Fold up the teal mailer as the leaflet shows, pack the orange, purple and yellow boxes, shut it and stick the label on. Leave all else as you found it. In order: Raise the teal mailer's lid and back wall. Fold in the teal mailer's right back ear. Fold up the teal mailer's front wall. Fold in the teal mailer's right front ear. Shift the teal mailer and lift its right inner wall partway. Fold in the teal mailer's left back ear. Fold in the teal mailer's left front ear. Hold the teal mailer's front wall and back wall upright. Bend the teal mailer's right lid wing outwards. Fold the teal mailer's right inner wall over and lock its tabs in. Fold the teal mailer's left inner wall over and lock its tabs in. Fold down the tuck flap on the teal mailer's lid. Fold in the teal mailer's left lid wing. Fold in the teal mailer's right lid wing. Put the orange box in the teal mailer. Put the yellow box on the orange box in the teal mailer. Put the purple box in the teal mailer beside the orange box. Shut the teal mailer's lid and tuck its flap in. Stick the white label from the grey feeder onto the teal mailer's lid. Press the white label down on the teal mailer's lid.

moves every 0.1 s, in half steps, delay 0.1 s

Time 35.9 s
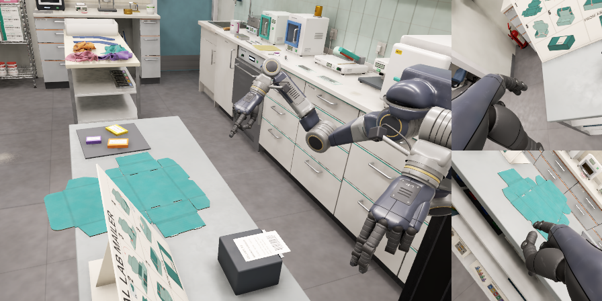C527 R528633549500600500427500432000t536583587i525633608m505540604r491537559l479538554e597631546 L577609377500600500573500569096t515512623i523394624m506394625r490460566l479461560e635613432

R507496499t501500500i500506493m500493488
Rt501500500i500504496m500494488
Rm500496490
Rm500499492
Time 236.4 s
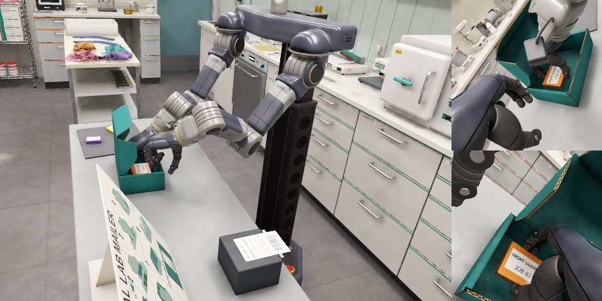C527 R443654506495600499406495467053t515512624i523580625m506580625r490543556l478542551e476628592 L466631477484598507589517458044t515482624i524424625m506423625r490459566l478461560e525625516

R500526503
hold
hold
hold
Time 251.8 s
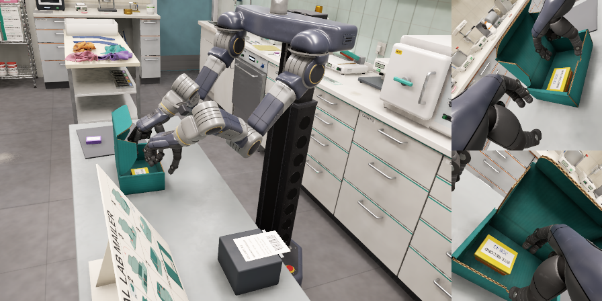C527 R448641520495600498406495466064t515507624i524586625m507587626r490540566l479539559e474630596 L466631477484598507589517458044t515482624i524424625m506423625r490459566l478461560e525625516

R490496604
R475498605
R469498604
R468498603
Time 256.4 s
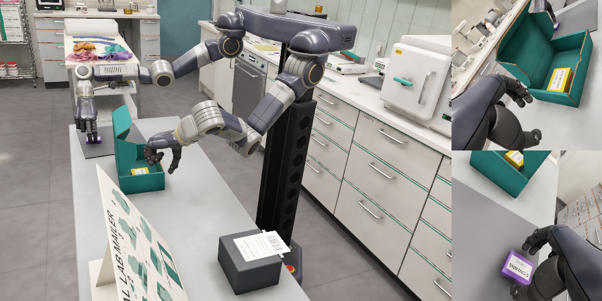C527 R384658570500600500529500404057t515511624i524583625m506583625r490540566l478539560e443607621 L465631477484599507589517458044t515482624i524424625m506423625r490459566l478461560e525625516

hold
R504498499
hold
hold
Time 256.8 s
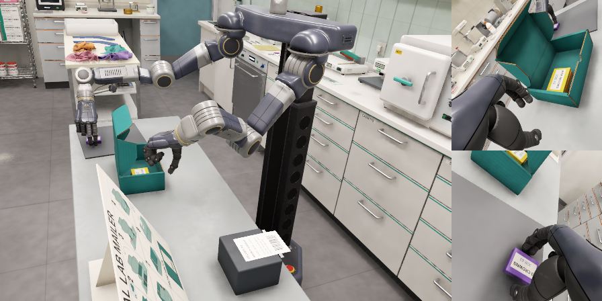C527 R384660570500600500529500404058t515510624i524583625m506583625r490540566l478539560e444608621 L465631477484599507589517458044t515482624i524424625m506423625r490459566l478461560e525625516

hold
hold
R504496502
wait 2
Rt500505500i500496500m500496500
Ri500495500m500495500
Rt500505500i500495500m500495500
Rt500504500i500495500m500495500
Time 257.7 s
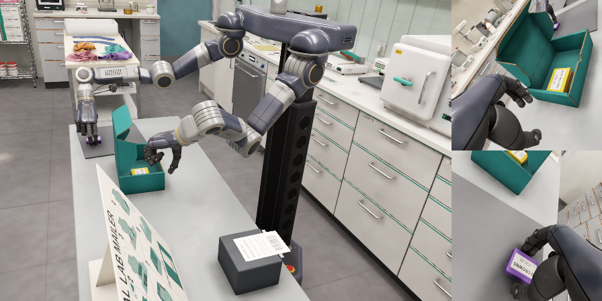C527 R384660570500600500529500404051t515514624i524580626m506580625r490540566l478539560e444608621 L465631477484599507589517458044t515482624i524424625m506423625r490459566l478461560e525625516

Rt500504500i500495500m500495500
Rt500504500i500495500m500495500
Rt500504500i500494500m500495500
Rt500504500i500494500m500495500
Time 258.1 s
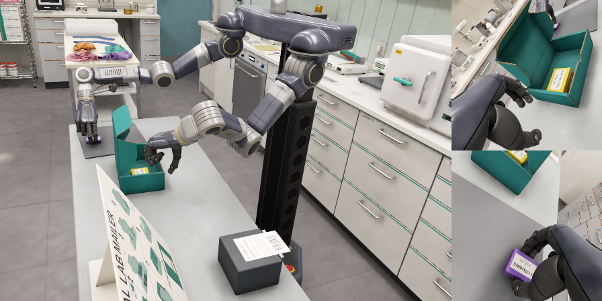C527 R384660570500600500529500404041t515518624i524574626m506574625r490540566l478539560e444608621 L465631477484599507589517458044t515482624i524424625m506423625r490459566l478461560e525625516

Rt500502500i500499500m500499500
R503498500t500508499i499498499m500498499r500500498l501500498
Rt501514497i499495498m500496498r500500497l501500497
Rt501515497i499493498m500494498r500500497
Rt501515497i499492499m500492498r500500497l501500497
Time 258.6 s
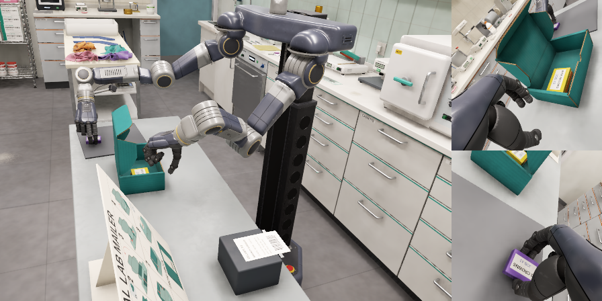C527 R384660570500600500529500404038t515519624i523572625m507573625r490540565l479539558e444608621 L465631477484599507589517458044t515482624i524424625m506423625r490459566l478461560e525625516

Rr500500497
Rr500500497l500500498
Rm499493498r500500497l500500498
hold
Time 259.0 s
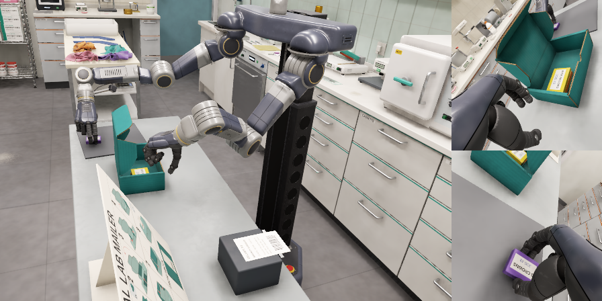C527 R384660570500600500529500404037t515520624i523572626m507572625r490540561l479539555e444608621 L465631477484599507589517458044t515482624i524424625m506423625r490459566l478461560e525625516

R506492500r500501497l500501498
R507464502500502500500
R510438502500506500500
R524444503498518501500i500492498r500501499l500501499e515532529
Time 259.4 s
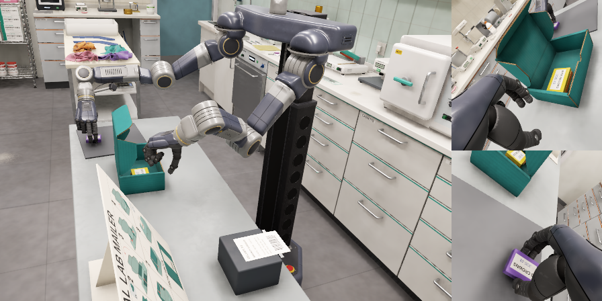C527 R384657570500600500529500404037t515520624i523572626m506572625r490541558l479540553e444608622 L465631477484599507589517458044t515482624i524424625m506423625r490459566l478461560e525625516

R540464503498530501500e533558538
R548480503499536498500
R547488502499536498500r499501499l500501499
R544490502498536501500
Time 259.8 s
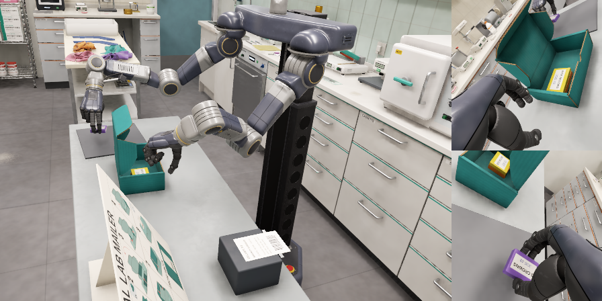C527 R391648570499600499509500400037t515520624i524572625m506572625r490541557l478541552e451619629 L465631477484599507589517458044t515482624i524424625m506423625r490459566l478461560e525625516

R544490502498536501500
R545490503499534498500
R545490503499534498500
R544492502500536500500
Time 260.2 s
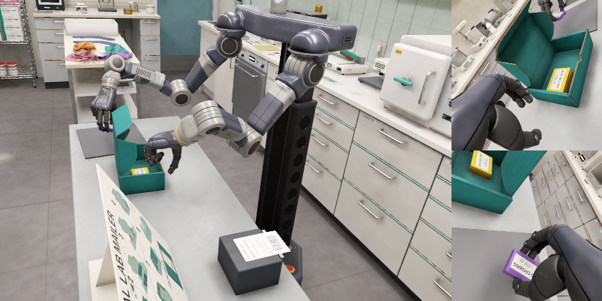C527 R400646571499600498482498402037t515520624i524572625m506572625r490542556l478542551e461630632 L465631477484599507589517458044t515482624i524424625m506423625r490459566l478461560e525625516

R544492502500536500500
R544490502498534501500
R544490502498534501500
R545490503500536500500
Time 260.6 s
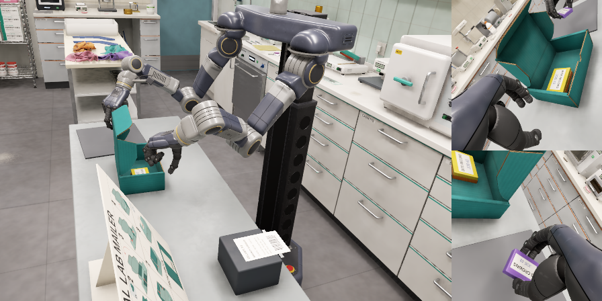C527 R409644571498600498456497410037t515520624i524572625m506572625r490542556l478542551e472638632 L465631477484599507589517458044t515482624i524424625m506423625r490459566l478461560e525625516

R547492502500536500500
R545492500500534500500
R544492502500534500500
R544490499500536500500
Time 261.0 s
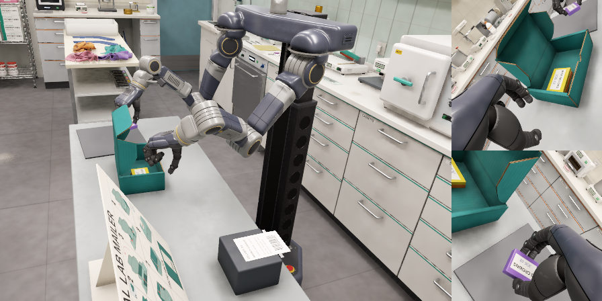C527 R419643572497600498434496425037t515520624i524572625m506572625r490542556l478542551e481642631 L465631477484599507589517458044t515482624i524424625m506423625r490459566l478461560e525625516

R547490496498536501500
R547492490498536501500
R551492482499534498500
R553492464499534498500
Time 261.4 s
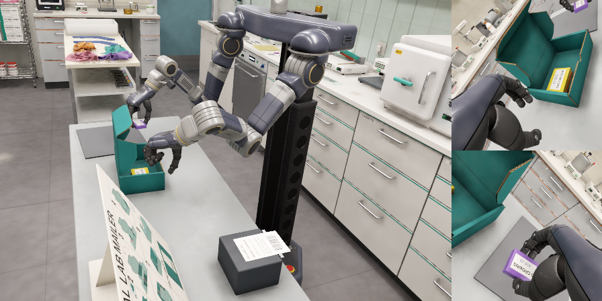C527 R429641570495600498416495447037t515520624i524572625m506572625r490542556l478542551e488645629 L465631477484599507589517458044t515482624i524424625m506423625r490459566l478461560e525625516

R556492443500530500500
R549496423500518500500e460484460
R540498409500508500500
R536500405
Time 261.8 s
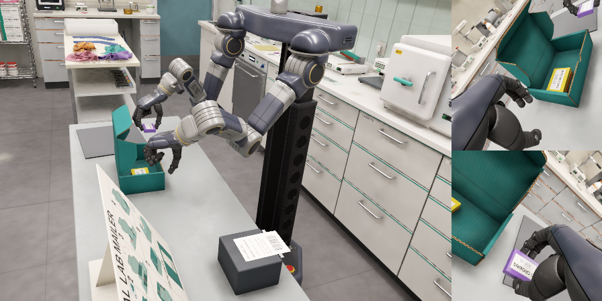C527 R440640558495600498406495465037t515520624i524572625m506572625r490542556l478542551e484643623 L466631477484599507589517458044t515482624i524424625m506423625r490459566l478461560e525625516

R535500403
R525500404
R510504409
R475512429
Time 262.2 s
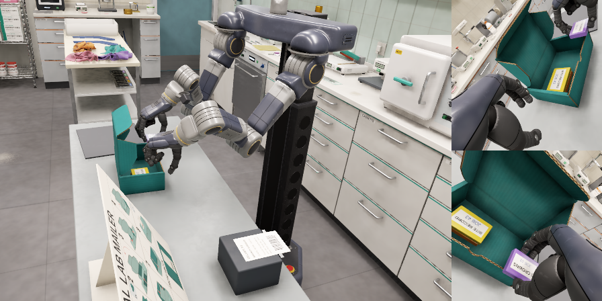C527 R447640537495600499406495466037t515520624i524572625m506572625r490542556l478542551e477637609 L465631477484599507589517458044t515482624i524424625m506423625r490459566l478461560e525625516

R445522455
R449542478
R469560492
R486564499e510516523
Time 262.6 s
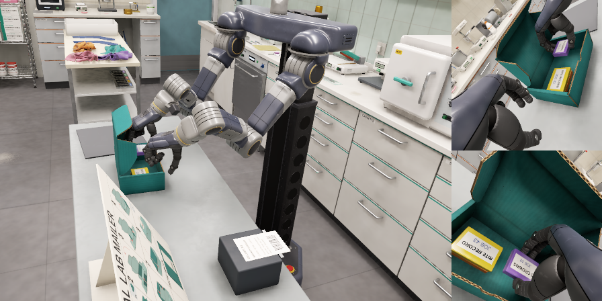C527 R439646525496600499406496466037t515520624i524572625m506572625r490542556l478542551e474633603 L465631477484598507589517458044t515482624i524424625m506423625r490459566l478461560e525625516

R497558503e508514522
R501546504
R500534503
R500518503
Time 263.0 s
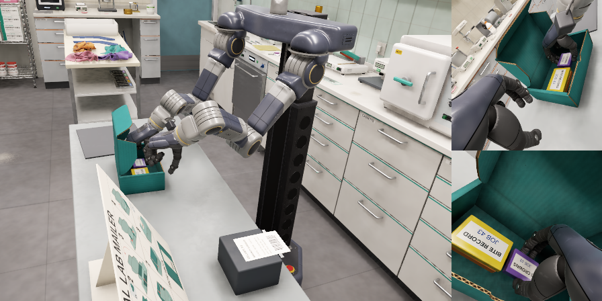C527 R437658524495600499406495466037t515520624i524572625m506572625r490542556l478542551e476636607 L466631477484598507589517458044t515482624i524424625m506423625r490459566l478461560e525625516

hold
hold
R501498502
hold
hold
R500498503
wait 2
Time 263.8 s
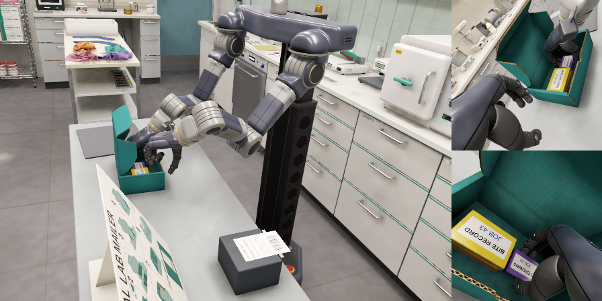C527 R437661524495600499406495466037t515520624i524572625m506572625r490542556l478542551e477637608 L465631477484598507589517458044t515482624i524424625m506423625r490459566l478461560e525625516

hold
Rt501507499i499496499m500496499
Rt499500500i500499500m500499500
Rt500499500i500502500m500502500
Rt500498500i500503500m500503500
Rt500497500i500504500m500504500
Rt500496500i500505500m500505500r500499502l500499501
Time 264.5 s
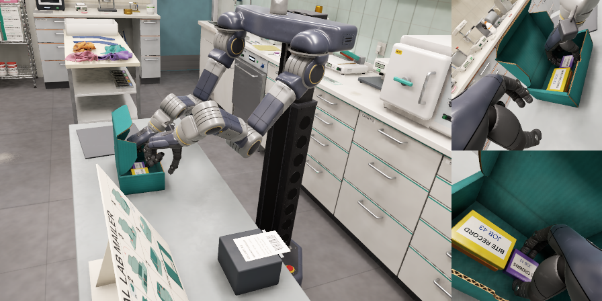C527 R437661524495600498406495466042t515517624i524574625m506575625r490542556l478542551e477637608 L466631477484598507589517458044t515482624i524424625m506423625r490459566l478461560e525625516

Rt500498500r501497503l501498505
Rr500499506l500499503
Rr500500504l501498503
Rr500499503l501498503
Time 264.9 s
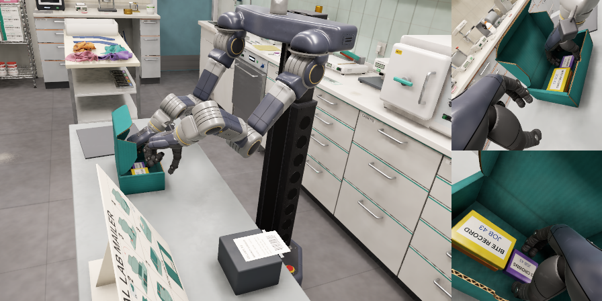C527 R437661524495600498406495466049t515515624i524579625m506579625r490540561l478540555e477637608 L466631477484598507589517458044t515482624i524424625m506423625r490459566l478461560e525625516

Rr500500502
Rr500500502l500500502
Rr500500502
Rr500500502l500500501
Rl500500502
R501482502
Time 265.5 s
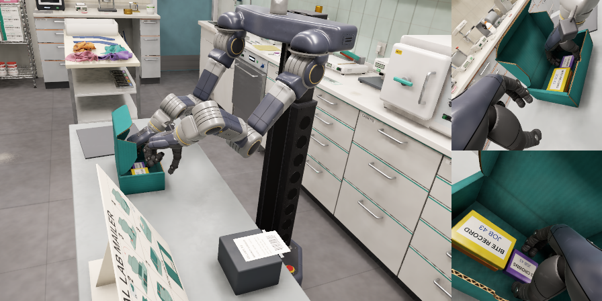C527 R437661524495600498406495466049t515515624i524579625m506579625r490540565l478539558e477637608 L466631477484598507589517458044t515482624i524424625m506423625r490459566l478461560e525625516

R501452502
R505428503r500500501
R514422507
R530432516
